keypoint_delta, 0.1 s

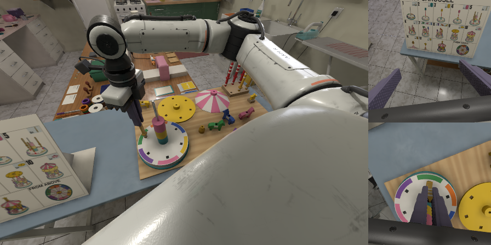R -164 344 278, -7 100 1, 20 1 98, 9. L -433 146 -200, -39 76 51, 80 0 60, 128. Base. Head -37 52. Camera 497, 0 78 62, 100 0 0

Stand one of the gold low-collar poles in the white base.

R500500500497500483503500517 L500500500 B500500500 E501500
